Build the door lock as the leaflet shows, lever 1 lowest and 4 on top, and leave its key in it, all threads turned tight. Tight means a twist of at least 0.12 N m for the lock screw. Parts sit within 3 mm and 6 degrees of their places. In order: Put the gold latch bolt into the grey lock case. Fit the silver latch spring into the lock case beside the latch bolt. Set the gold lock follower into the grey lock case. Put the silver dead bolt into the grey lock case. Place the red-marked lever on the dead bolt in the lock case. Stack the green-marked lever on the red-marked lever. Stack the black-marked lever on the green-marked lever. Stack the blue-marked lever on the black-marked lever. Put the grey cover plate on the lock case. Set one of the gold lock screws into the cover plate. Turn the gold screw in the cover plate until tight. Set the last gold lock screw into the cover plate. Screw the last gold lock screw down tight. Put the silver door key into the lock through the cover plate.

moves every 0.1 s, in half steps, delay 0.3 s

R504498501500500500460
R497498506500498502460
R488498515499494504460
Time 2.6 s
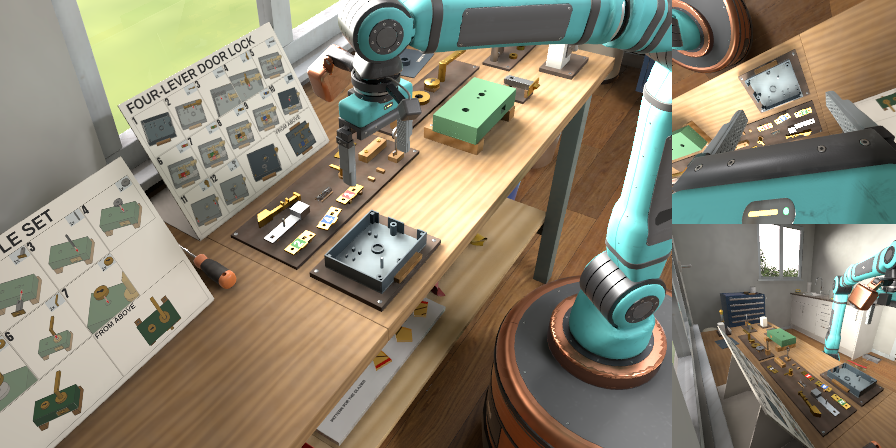C541 R509656464500600500427500431110

R469500534499484510460
R448504556500474518460
R429512577501464524460
R418520590504454531470
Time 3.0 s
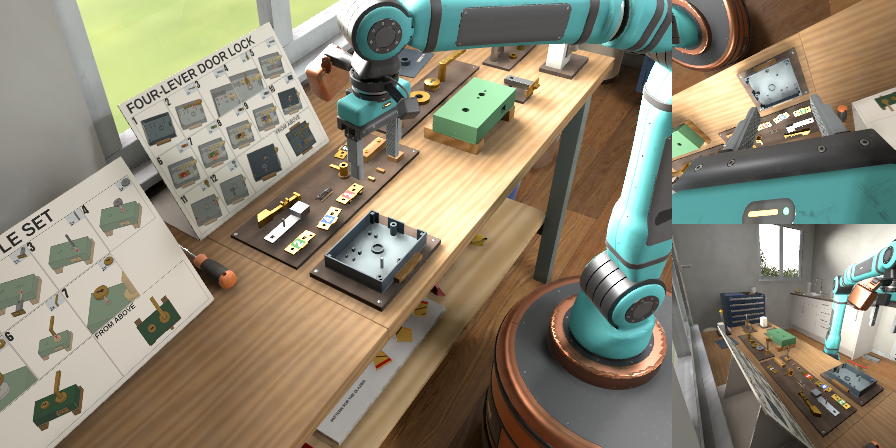C541 R507656465499600500429499430070

R411530595506446533500
R411538595509438536500
R413546596514432532500
R415554592518426529500
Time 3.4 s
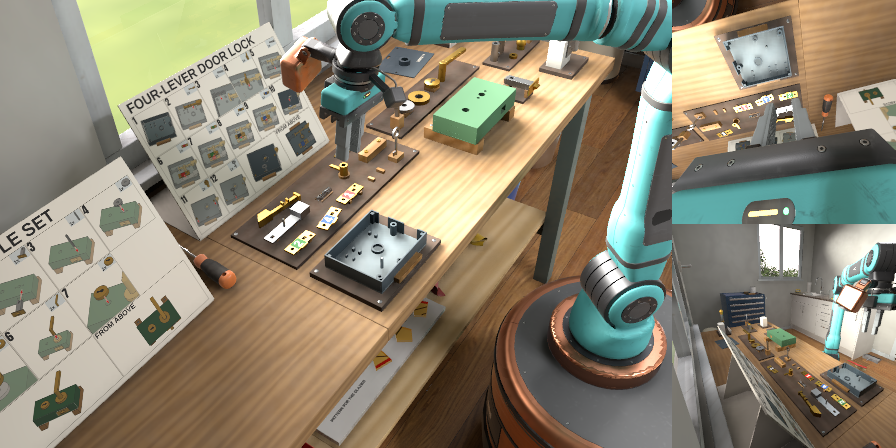C541 R495659478486599498446491416022

R420562588524424519500
R426572585525422509500
R433580582527422497500
R439588579524422487500
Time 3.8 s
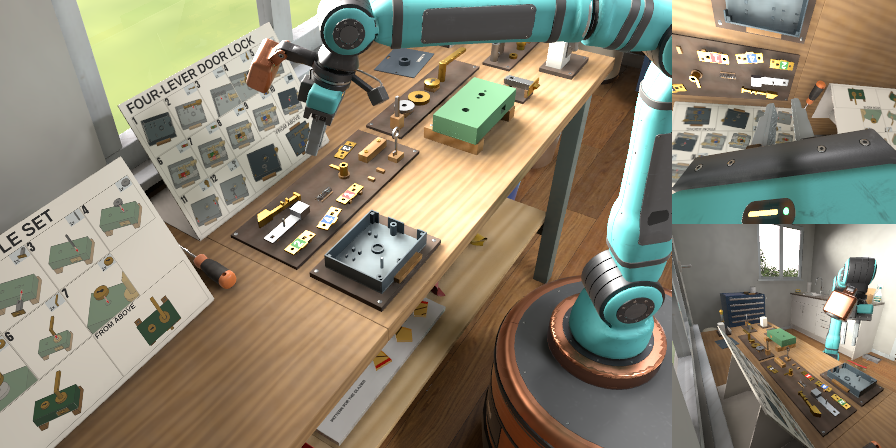C541 R480667494470595497485492401022

R446596572521428477500
R455604565518432472500
R465612554514440470500
R476616543512446469500
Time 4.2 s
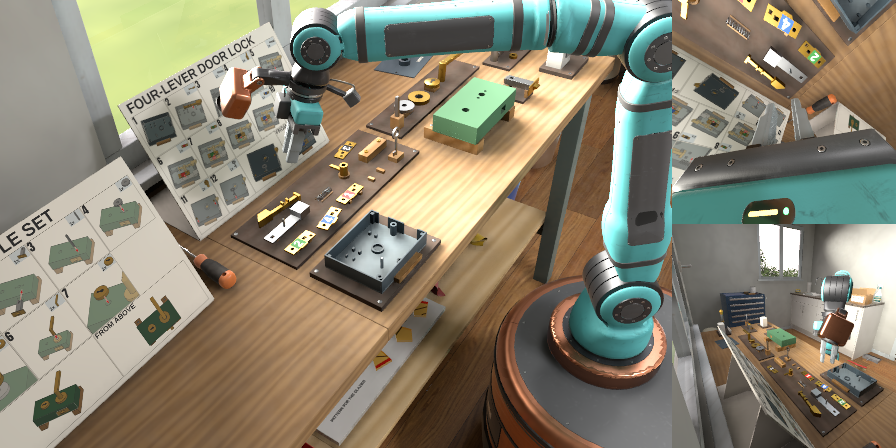C541 R468681507473596497531506405022

R486608528508456473500
R494590515505466478500
R499564508502480486500
R504538503
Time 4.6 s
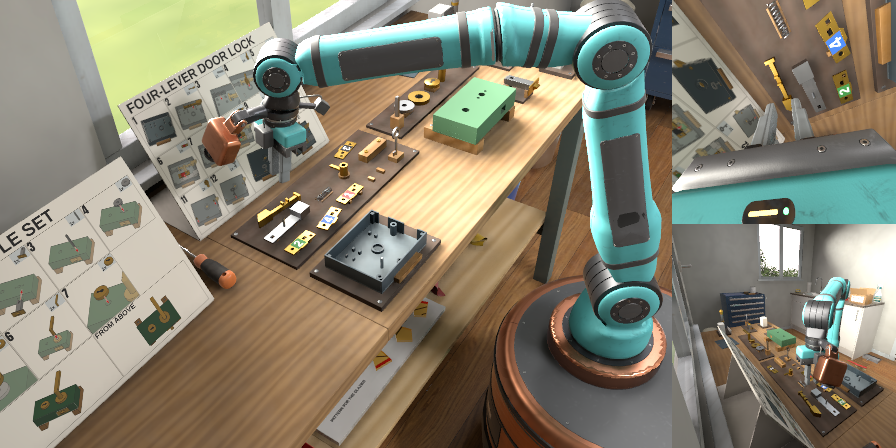C541 R462700517492600499563505422022

R504518501
hold
R502500500
hold
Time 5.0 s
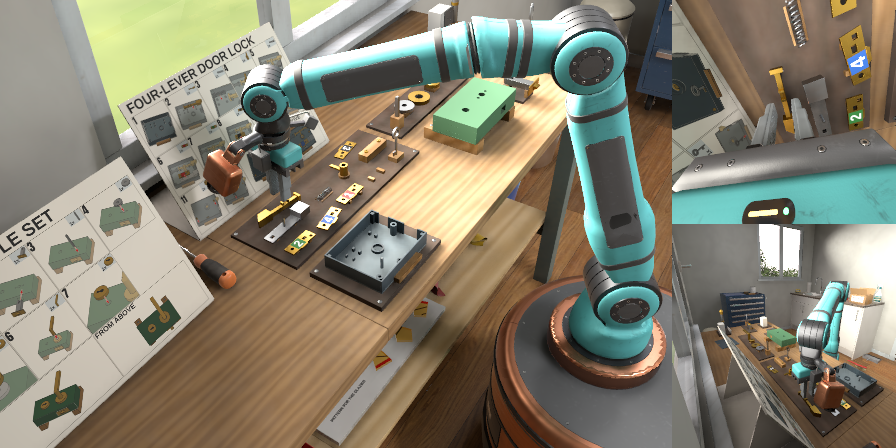C541 R461711518500600500572500431022

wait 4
R504494499500498500500
hold
hold
hold
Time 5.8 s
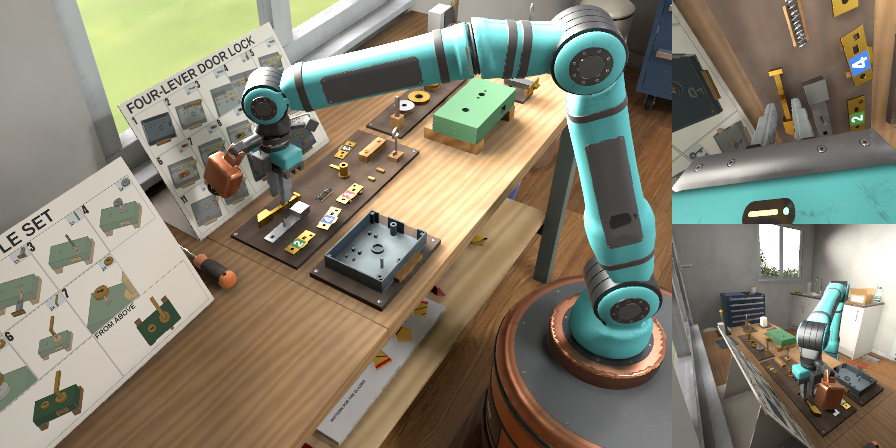C541 R461712518500600500572500431022

hold
R502506500
R500516500
R500526500
R502526500
R502522498
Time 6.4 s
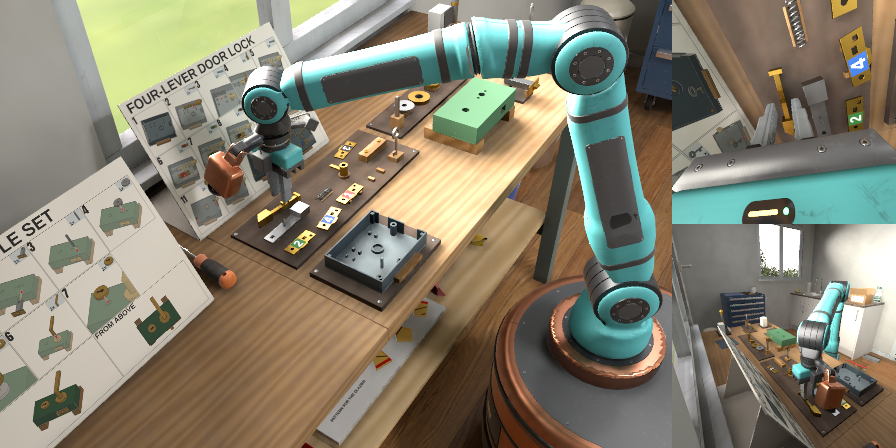C541 R462712518500600500573500431022

R504514499
hold
R502500500
hold
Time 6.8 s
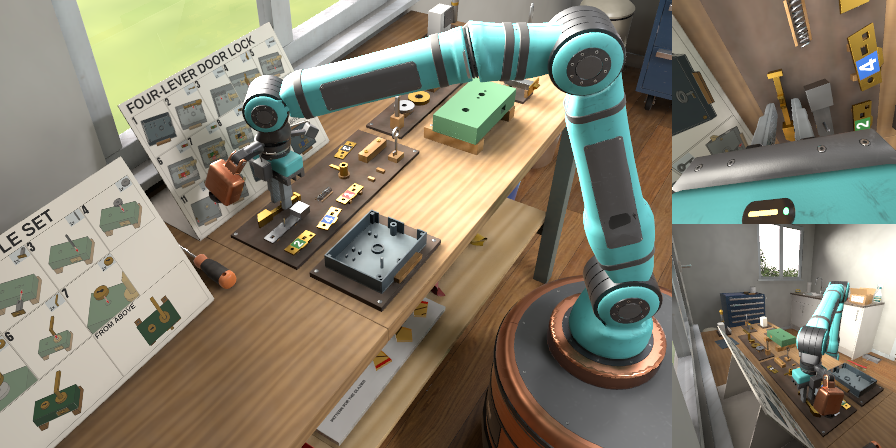C541 R461717518500600500573500431022

R502498500500498500478
hold
hold
hold
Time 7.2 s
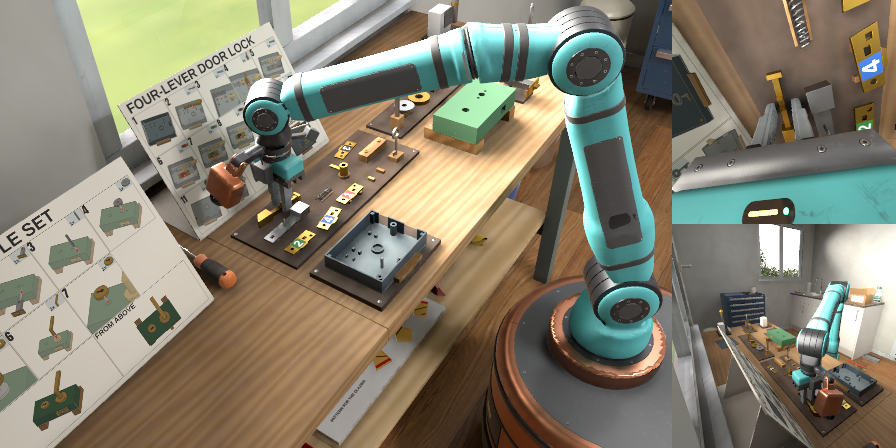C541 R461718518500600500573500431022

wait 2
R502478500499510504500
R504458499499522508500
R509434493498544516500
R518422486495562522500
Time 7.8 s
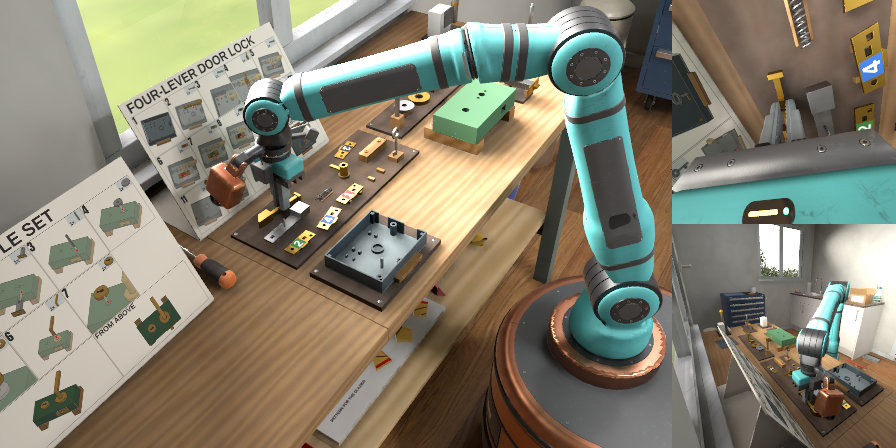C541 R461718518500600500573500432008

R527424477492574527500
R536432474488580527500
R540446471486580526500
R540454471483582524500
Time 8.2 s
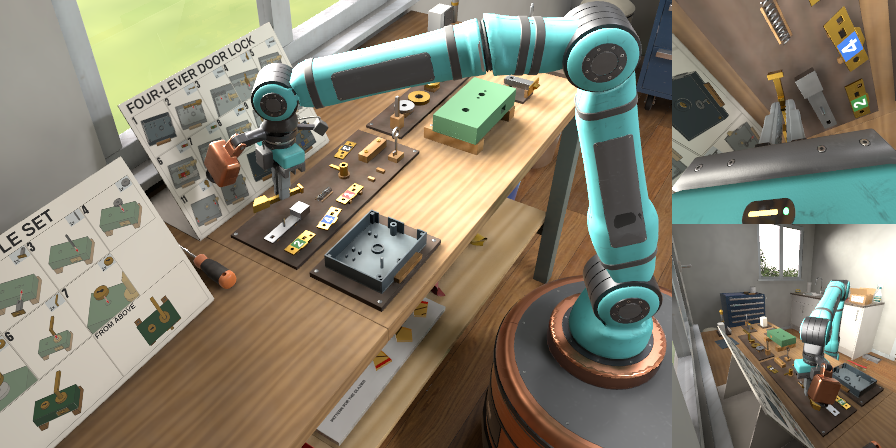C541 R463708517491600499552504415008

R540464471481582522500
R542468471478582517500
R542474471476580515500
R544478469474580511500
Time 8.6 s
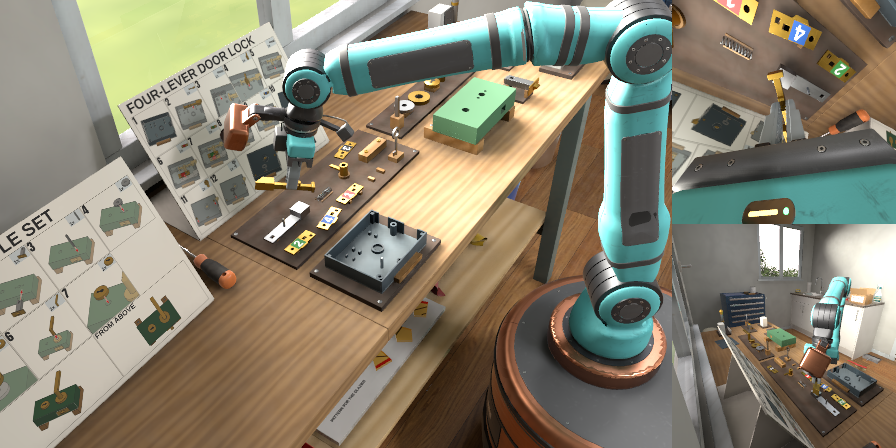C541 R469699512476597499507501400008

R544482469473580509500
R546486472471582504500
R546486472472582500500
R546490470472582494500
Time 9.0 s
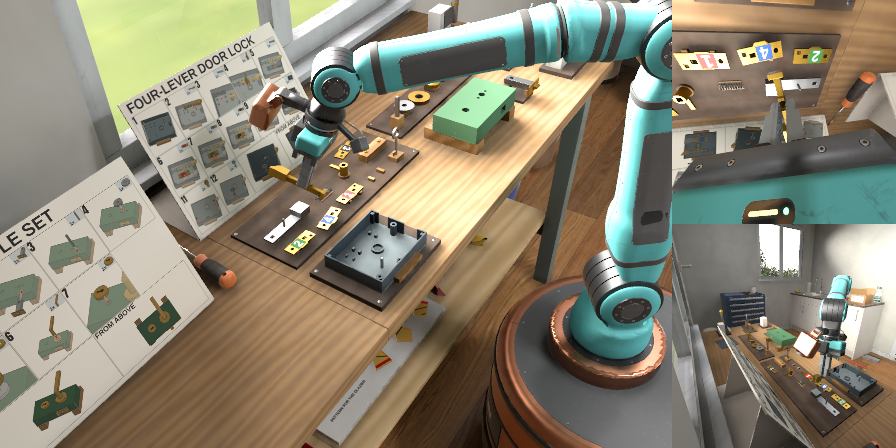C541 R475696507468595499460486409008

R548492470473582490500
R550496470476582487500
R553500469476582485500
R555502467478580481500
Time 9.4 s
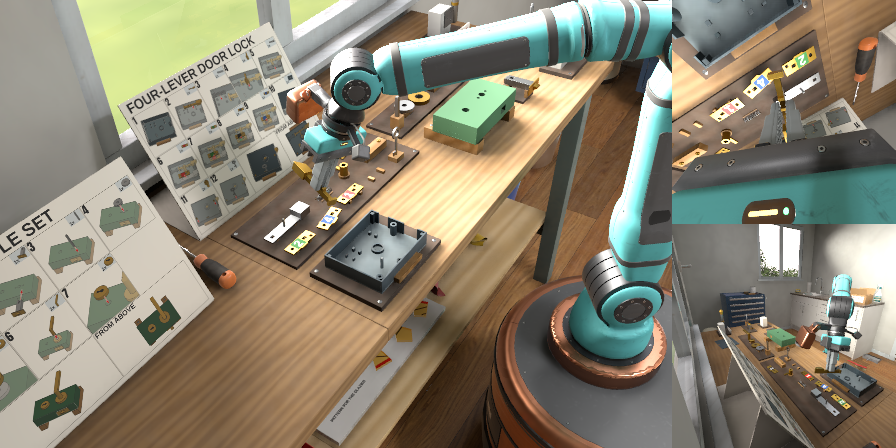C541 R483694502467594499423473442008

R557508467481580479500
R559514467485580476500
R561524466488582472500
R559534467490580470500
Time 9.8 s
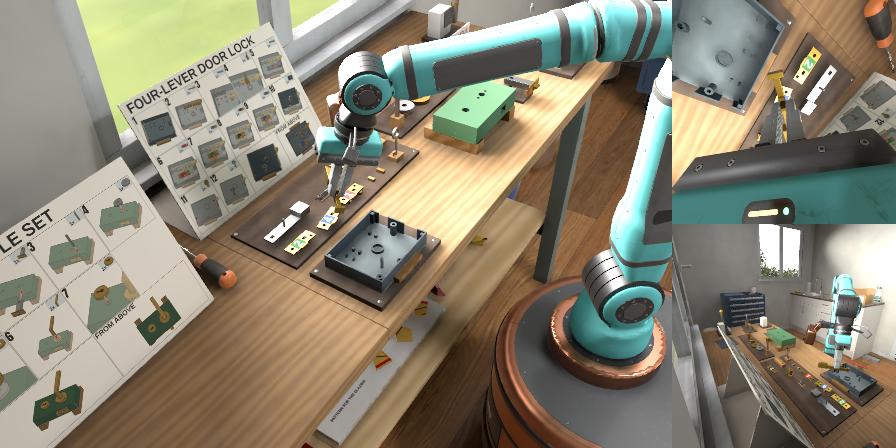C541 R491695496476597500404476488008

R550546472494576471500
R537554481497566475500
R521546491498546484500
R511530495
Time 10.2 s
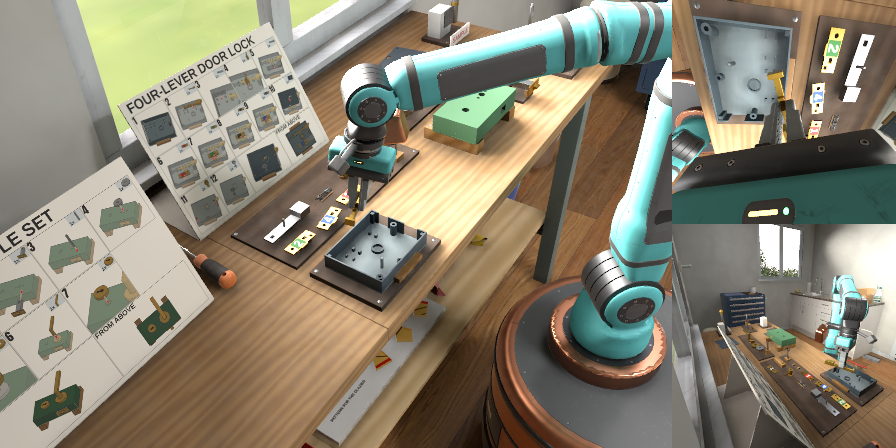C541 R501699491491600500407491536008

R506512499
R504504499
hold
R502498500
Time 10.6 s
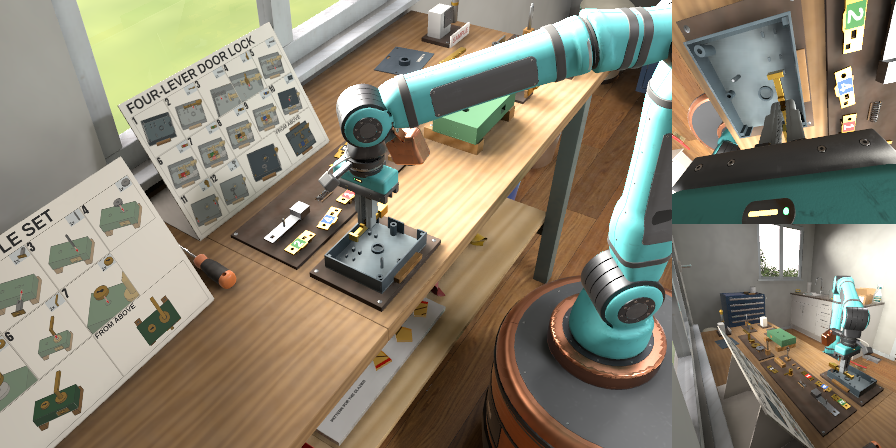C541 R504707489500600500419500559008

R502496500500502500500
hold
hold
R502502500
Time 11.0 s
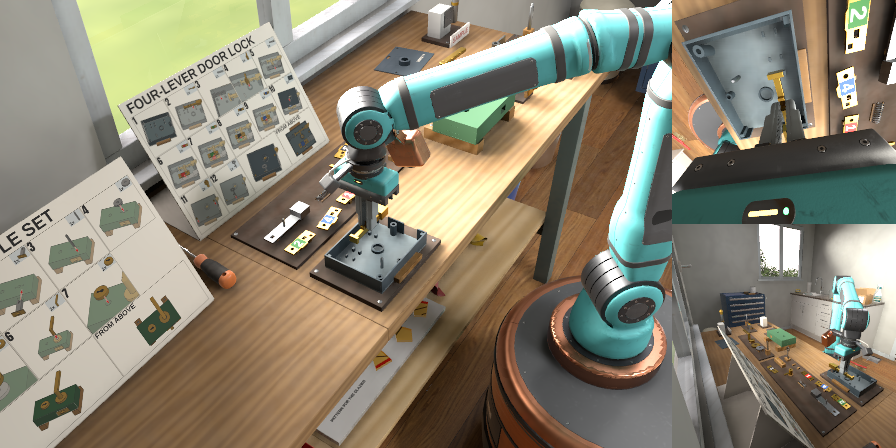C541 R504708489500600500419500559008

R502510500
R502522502
R502528500
R502528500
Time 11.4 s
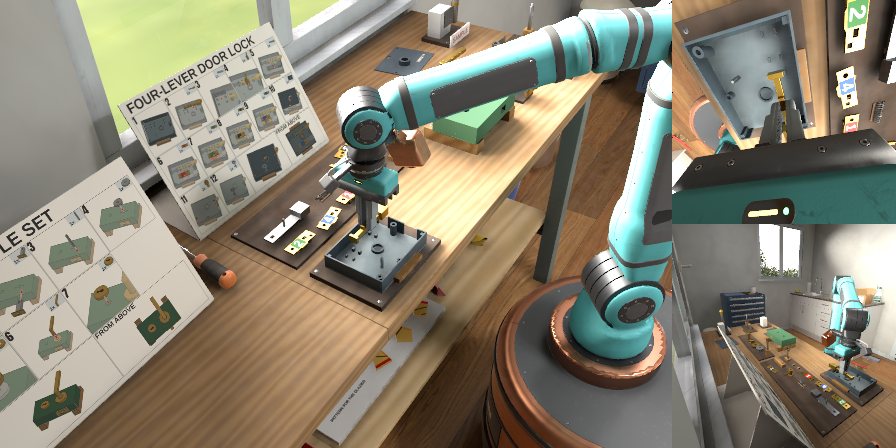C541 R504708489500600500419500559008

R502524500
R504518501
R504514501
R504508501
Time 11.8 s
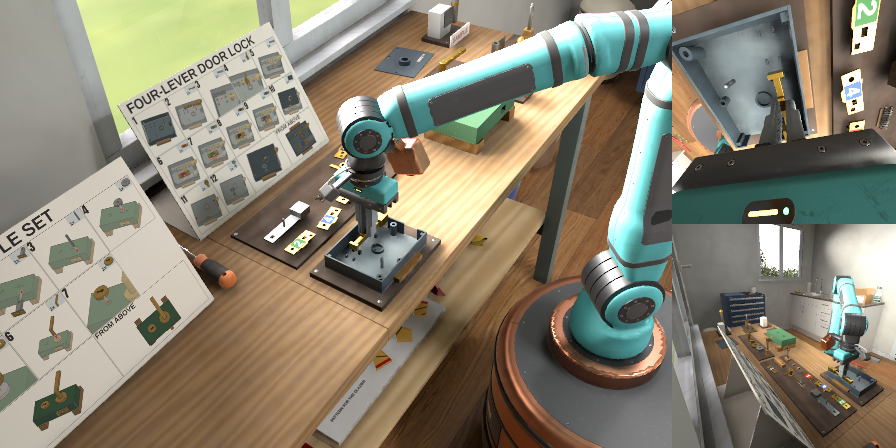C541 R504713489500600500419500559008

R502504500
hold
hold
hold
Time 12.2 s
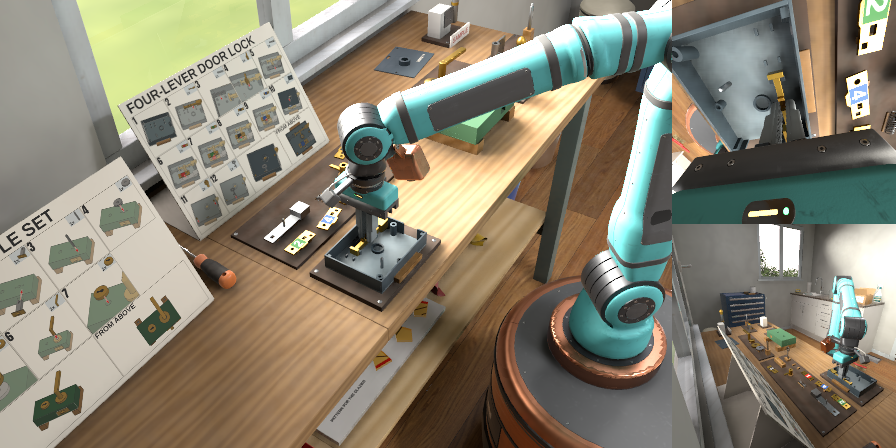C541 R504716489500600500419500559008

R502498500500500500510
R502498500500500500506
hold
hold
R504488499
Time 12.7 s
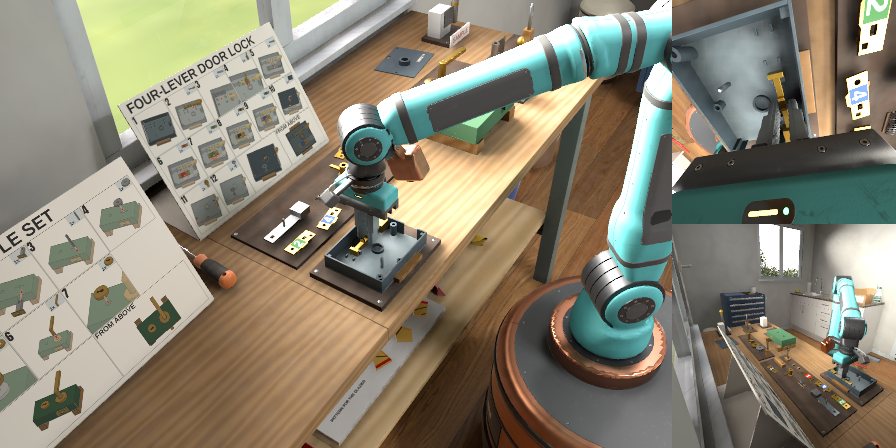C541 R504716489500600500419500559018

R504472499
R499456506499500504500
R489446519501500508500
R474448543500500516500
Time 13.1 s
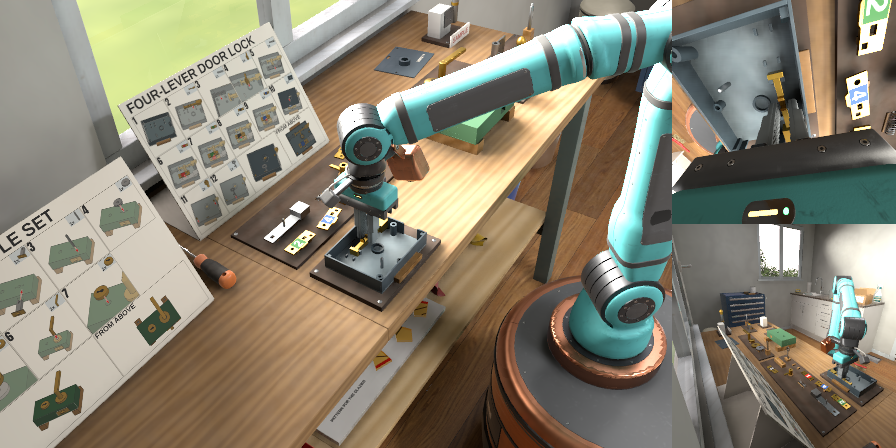C541 R504716489500600500419500559014

R454458575501500524500
R440472601501498524500
R432484618502498518500
R432496622501500504512
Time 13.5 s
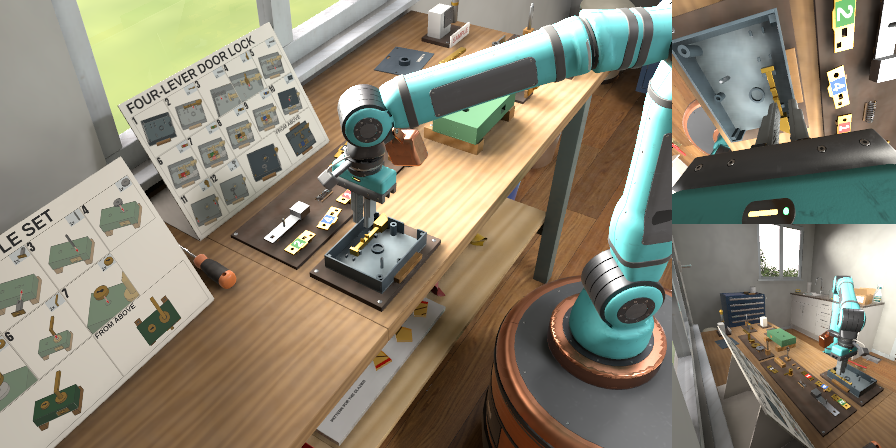C541 R502708493495600500420496559014

R436508623501500490500
R445518610501500480500
R458530589501500476500
R474532561501500480500
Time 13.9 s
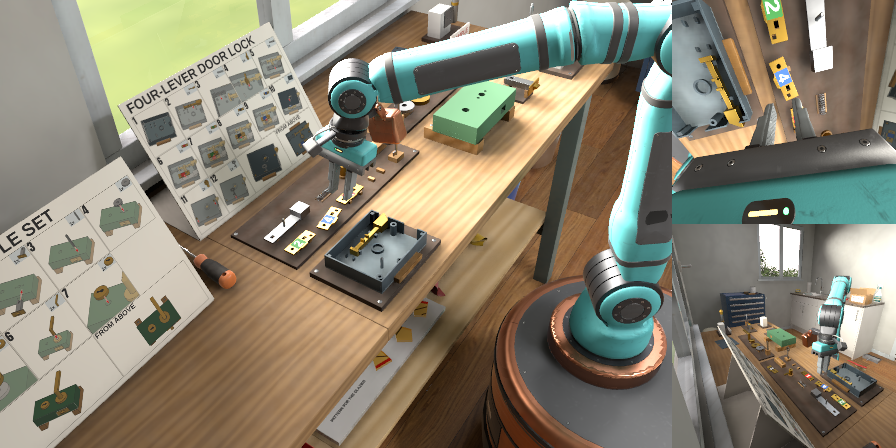C541 R489706515488599500420490559026

R488528533
R498516512
R504508501
hold
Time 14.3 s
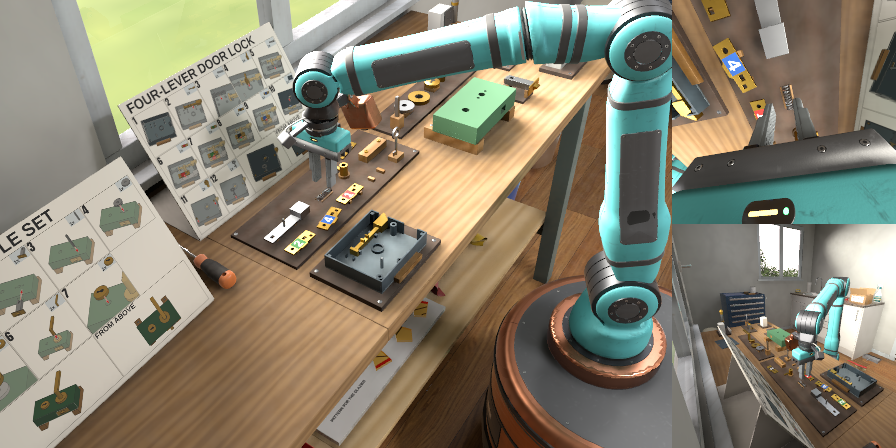C541 R483710527499600500419500558026

hold
hold
hold
R500508500
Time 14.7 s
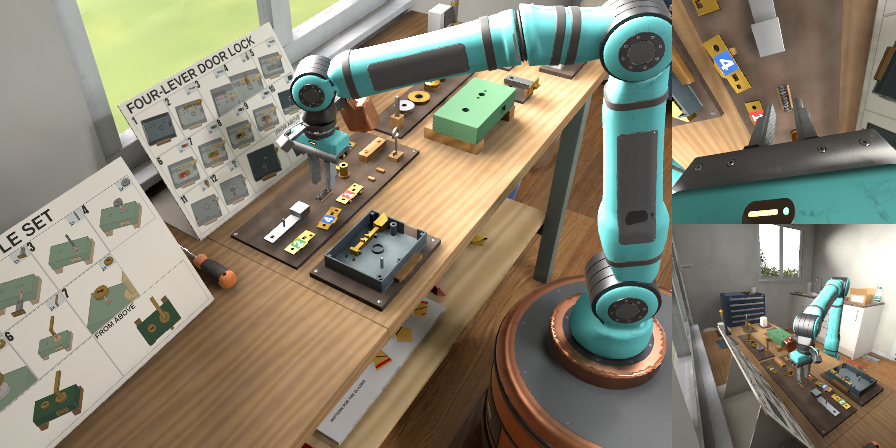C541 R483712527500600500419500558026

R500520500500502500500
R500528500
R502528500
R502522500
R502516500
R502510500
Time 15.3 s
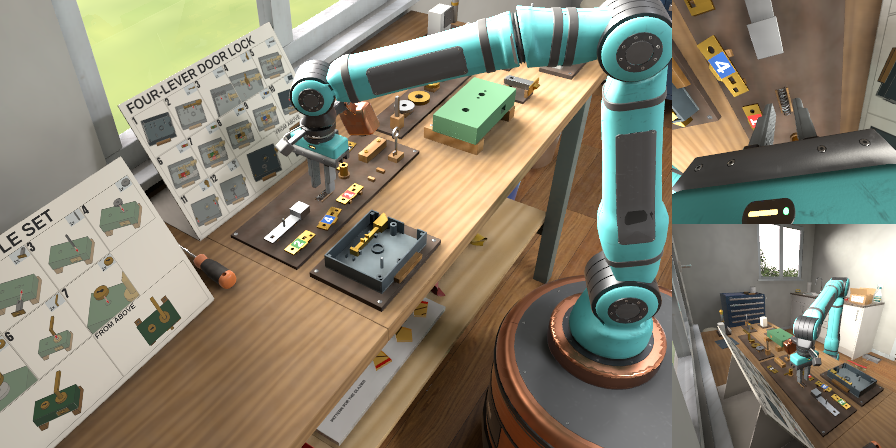C541 R483715527500600500419500559026

hold
hold
R502496500500500500474
hold
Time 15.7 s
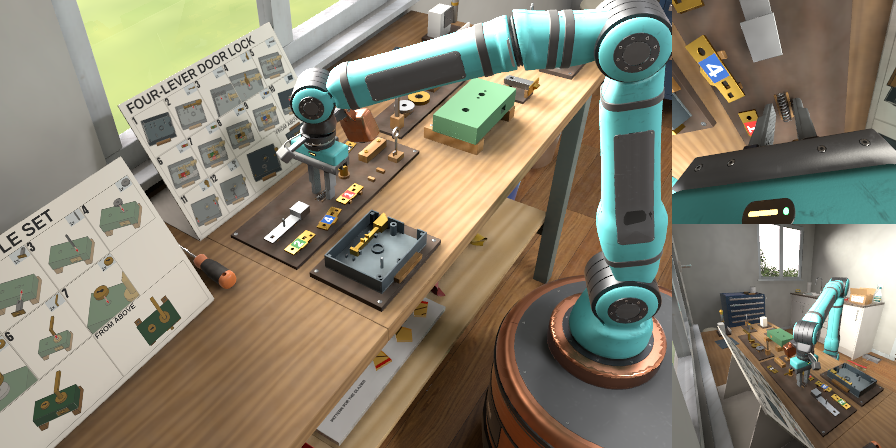C541 R483719527500600500419500559026

hold
hold
hold
hold
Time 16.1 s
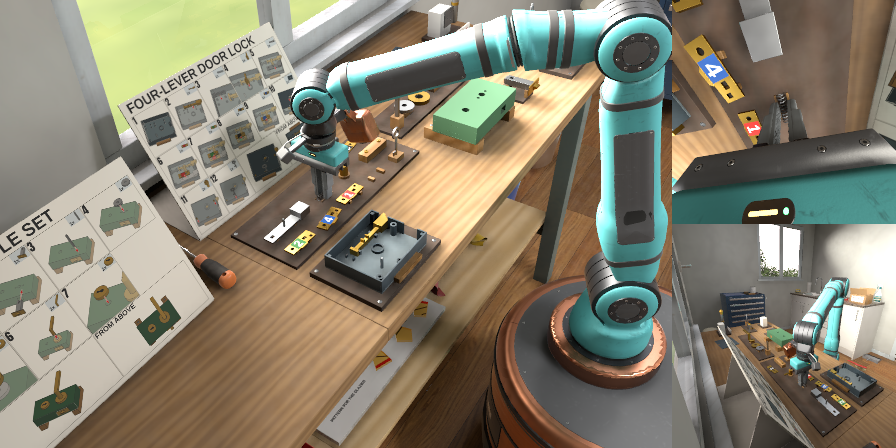C541 R483719527500600500419500559011

R503482496500500502500
R503466490501500506500
R507450465500500512500
R513446435499500520500
R517452403499500524500
R521458388499500526500
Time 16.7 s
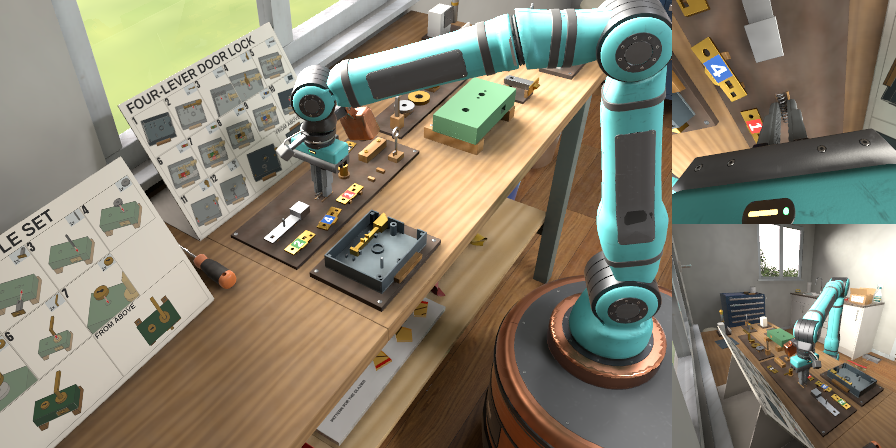C541 R483715526498600500419498559011

R524468380
R526476376499500510500
R528482375498500498500
R530488375500500488500
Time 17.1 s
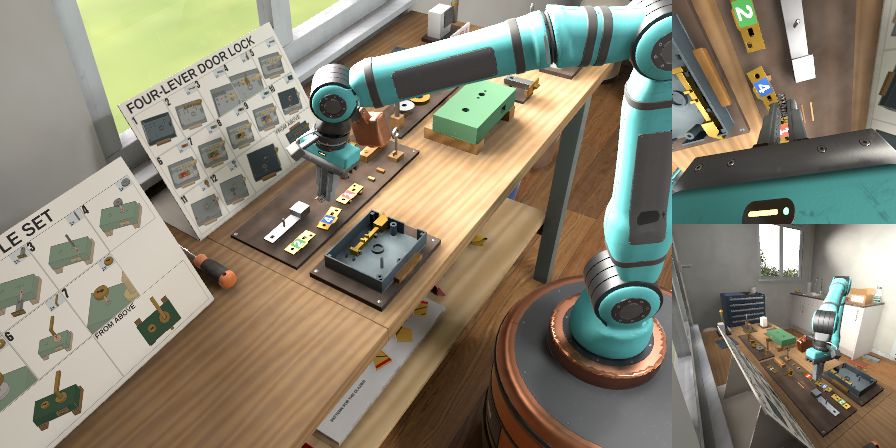C541 R485709511486599500420488559011

R534494381499500480500
R533500389499498476500
R528506411499498478500
R520512436500498482500
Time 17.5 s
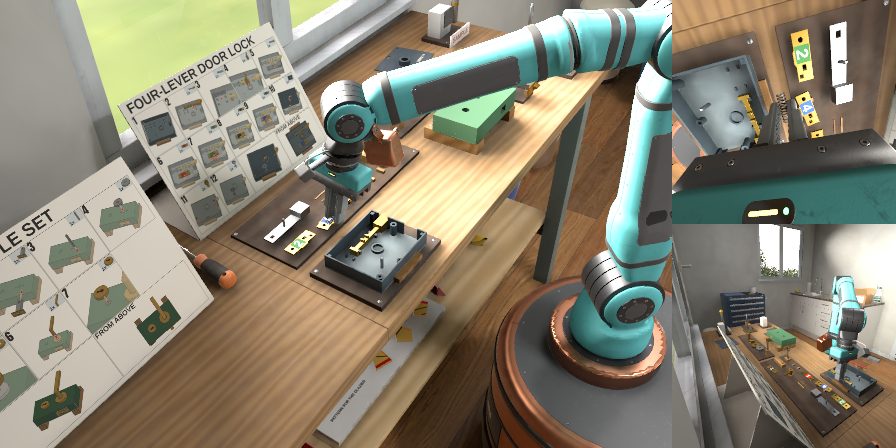C541 R489706490487599500420489559011

R513514465500500488500
R506512485
hold
R502502500
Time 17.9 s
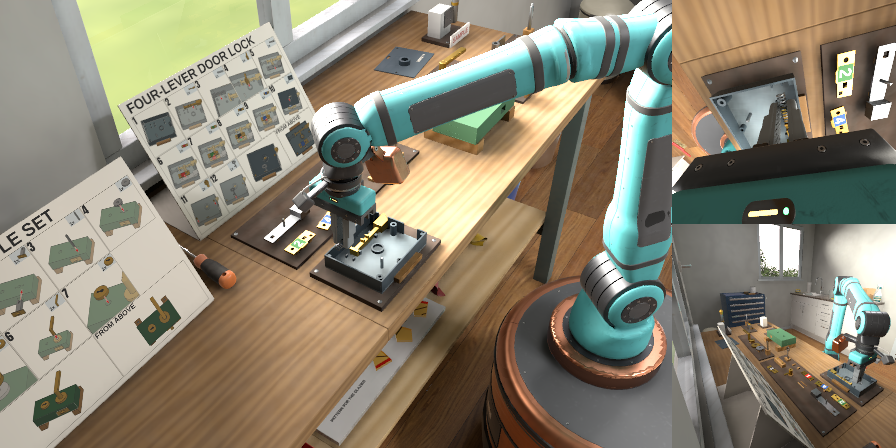C541 R493708475499600501419499559011

hold
hold
hold
R504508501
R504516501498502502500
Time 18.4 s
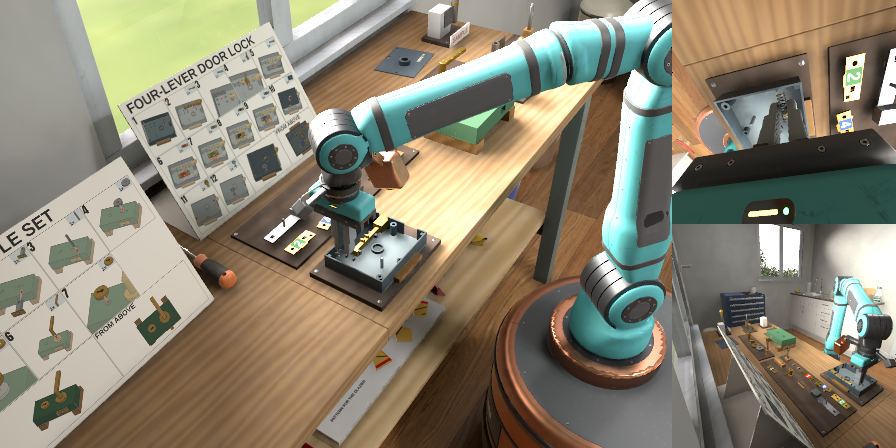C541 R494709474501600500419500559011

R504522501
R502520500
R502522500
R502526500
R504524501
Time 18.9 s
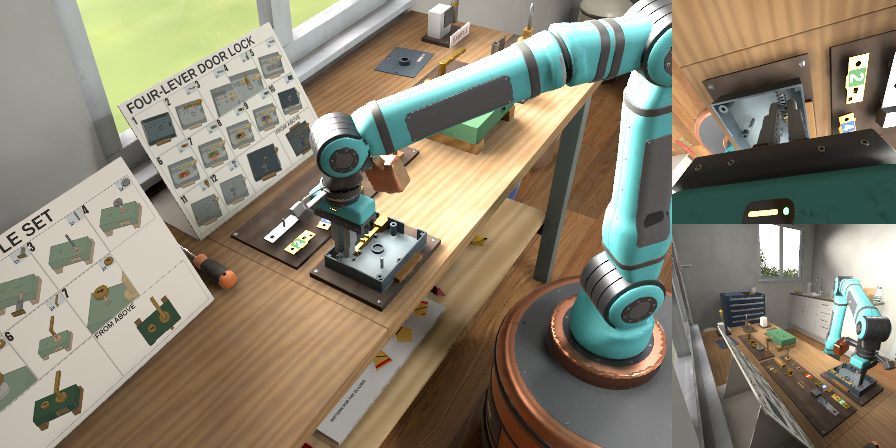C541 R494712474500600499420500560011

R502518500
R502510500
hold
hold
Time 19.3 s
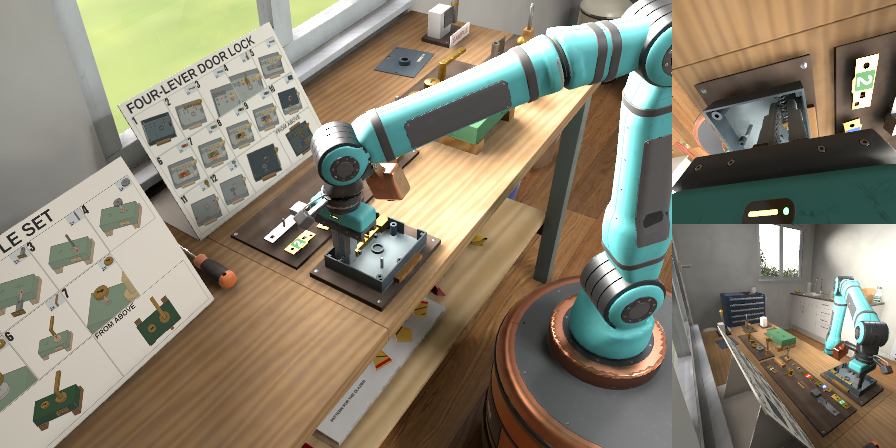C541 R494716474500600499420500560011

R502498500500500500510
R502498500500500500506
hold
hold
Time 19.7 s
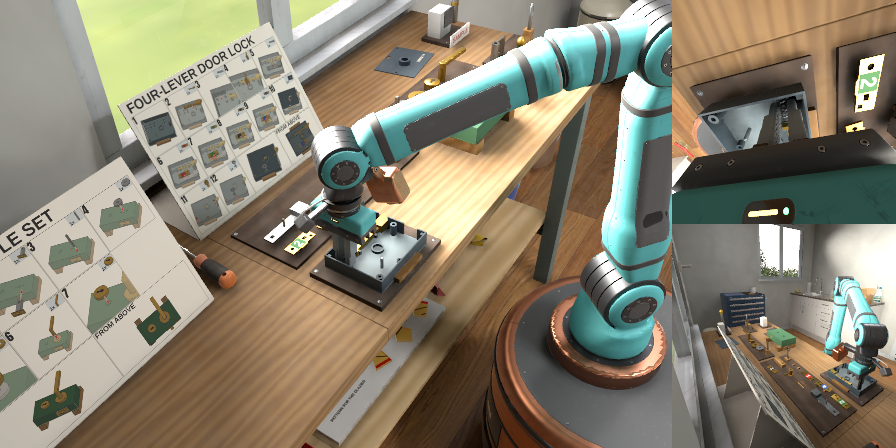C541 R494717474500600499420500560011

R504494501
R504484499
R502470500
R502456502502496502500
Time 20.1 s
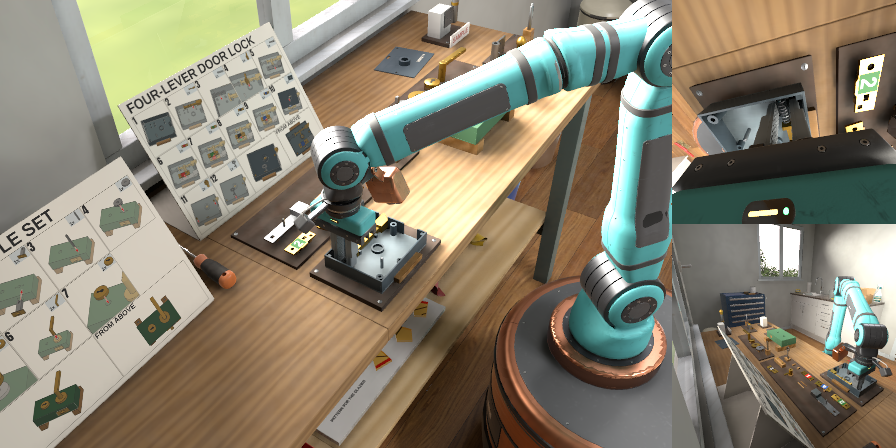C541 R494718475500600499420501560017

R501448510501490504500
R502452534505478511500
R500460563506464517500
R498472593511450526500
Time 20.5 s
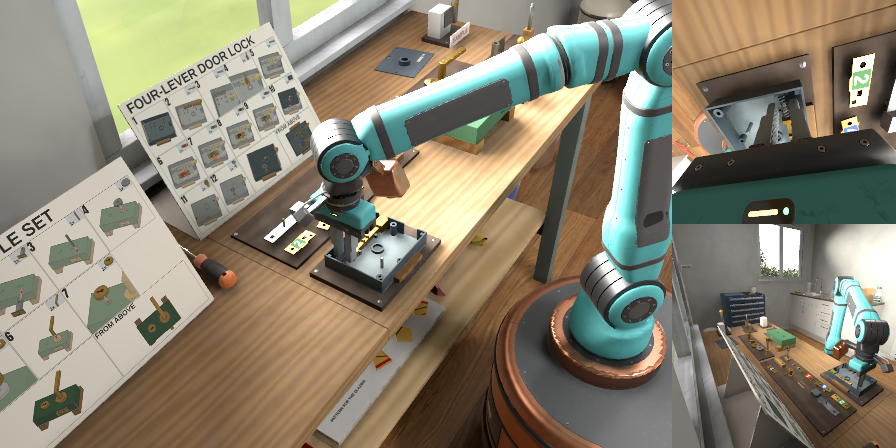C541 R494713475500600500419500559017

R498480611516438530519
R497484617522432533500
R497488615526430530500
R498488609531428524500
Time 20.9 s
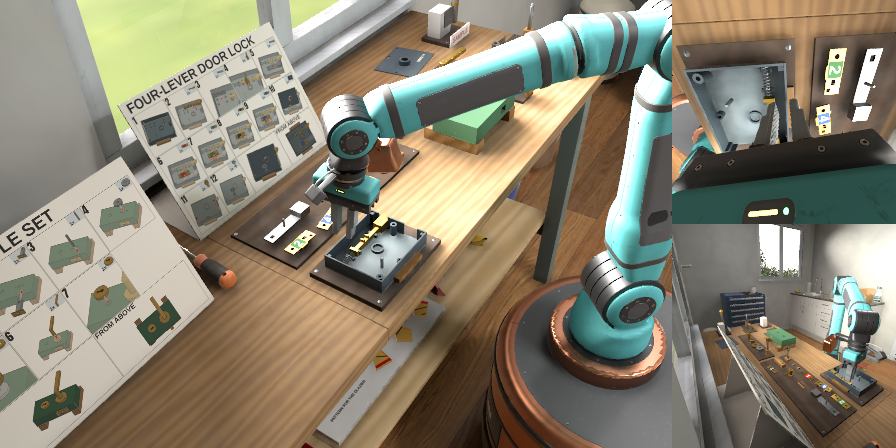C541 R493707486489599502409489540017

R498490605534428517500
R500494605535426509500
R502496607536428501500
R503498613537428495500
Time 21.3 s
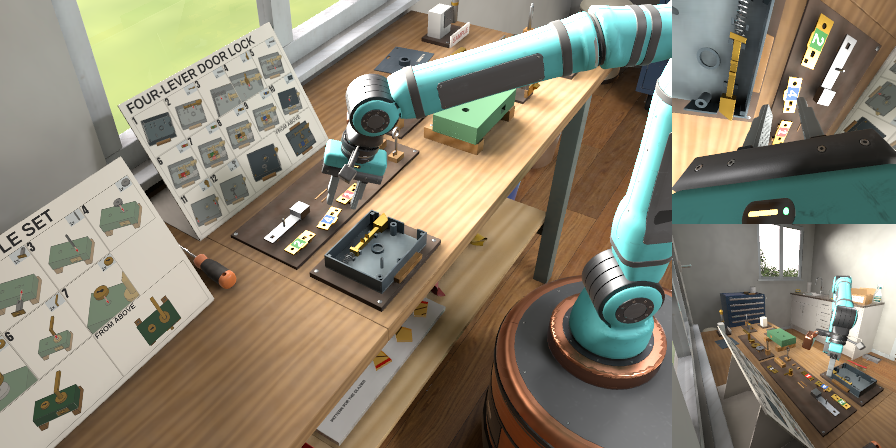C541 R492705505471595508404472497036

R505500618538430489500
R506502622535434482500
R507506618531440480500
R507512598525452481500
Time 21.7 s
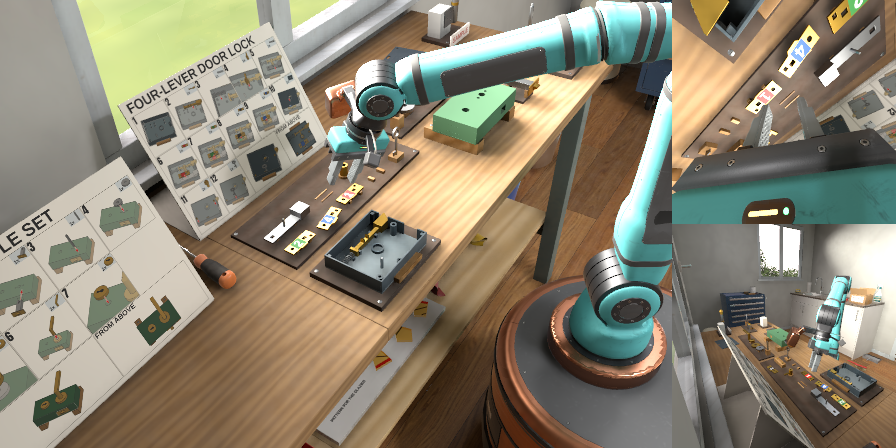C541 R492705523466593514415477452036

R507516571518464484500
R505516541511478491500
R504512519
R503506504
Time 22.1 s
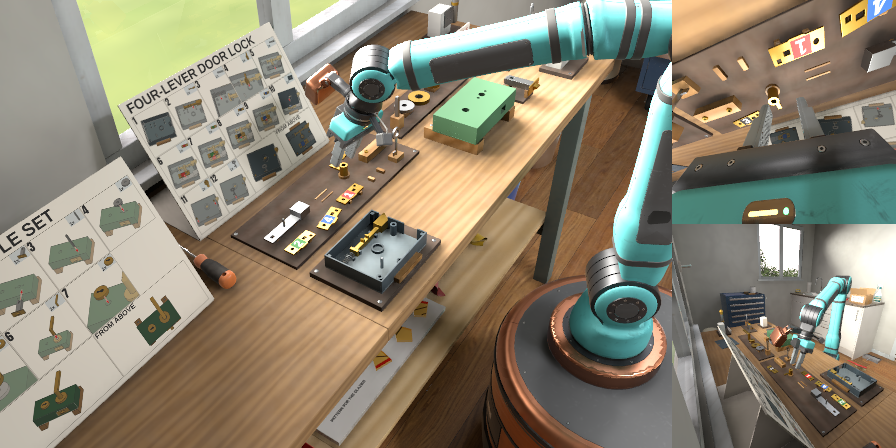C541 R493706542471594519435496424036

R504502501
hold
hold
hold
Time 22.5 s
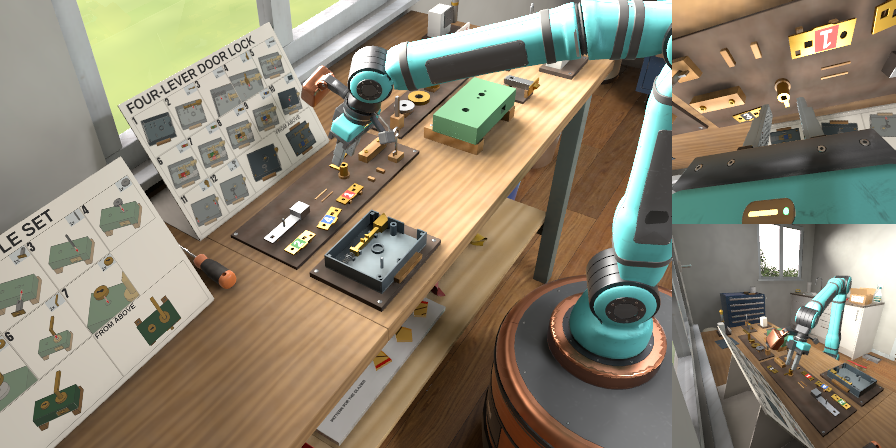C541 R493709545472594520441500419036

R502510498
R500522498
R500532498
R500532500
R502524500
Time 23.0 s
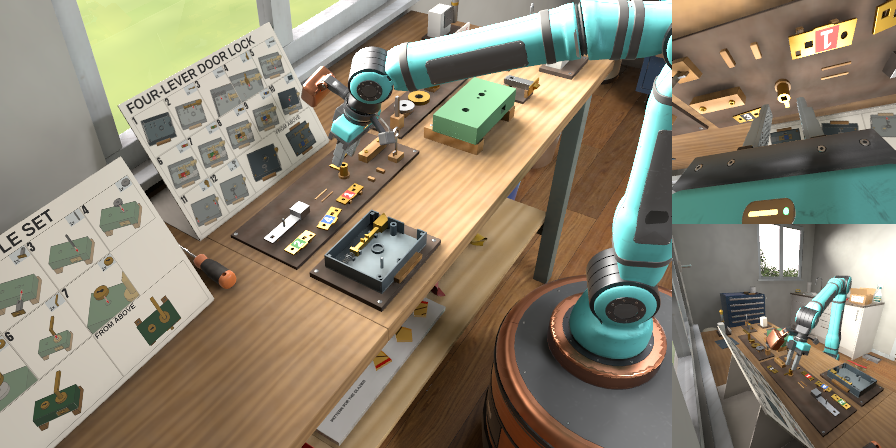C541 R493709545472594520441500419036

R502518500
R502510498
hold
hold
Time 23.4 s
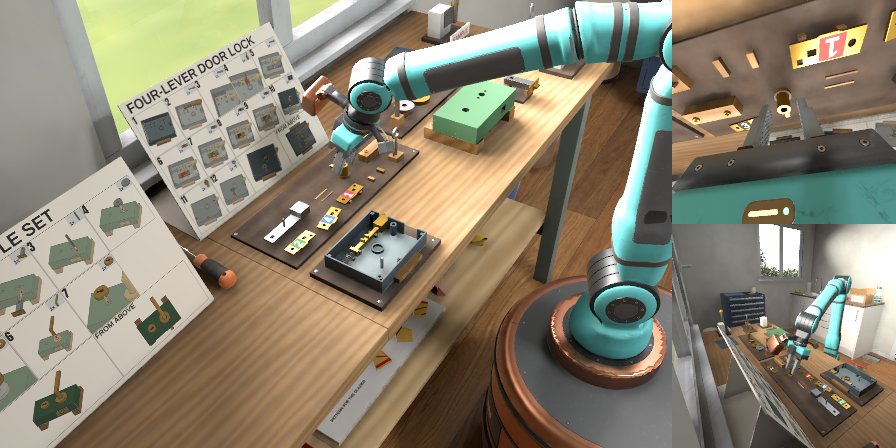C541 R493715545472594520441500419036

R502496500500500500464
hold
hold
hold
